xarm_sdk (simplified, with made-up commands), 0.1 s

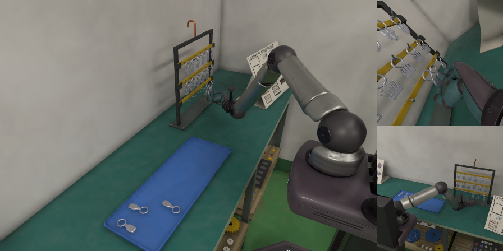R 655 -455 874, 99 -1 -14, -1 -100 0, 8, tips 18 31 106, 19 63 108, 7 45 63, -10 42 56, -22 42 51. Base. Camera 148 719 1496, 40 -74 -54, -89 -46 -1
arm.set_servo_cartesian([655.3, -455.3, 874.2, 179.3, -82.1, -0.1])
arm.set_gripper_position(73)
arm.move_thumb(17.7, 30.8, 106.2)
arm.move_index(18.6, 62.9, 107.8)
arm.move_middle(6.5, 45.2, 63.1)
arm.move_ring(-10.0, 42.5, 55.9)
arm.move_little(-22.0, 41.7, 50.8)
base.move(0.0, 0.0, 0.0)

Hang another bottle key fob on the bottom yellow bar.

arm.set_servo_cartesian([657.0, -454.5, 873.8, 181.6, -82.2, -2.9])
arm.set_gripper_position(0)
arm.move_thumb(18.3, 38.3, 102.5)
arm.move_index(19.6, 53.9, 102.8)
arm.move_middle(6.6, 44.4, 62.7)
arm.move_ring(-10.0, 43.5, 55.9)
arm.move_little(-21.7, 41.7, 50.7)
base.move(-0.2, 0.2, 0.0)
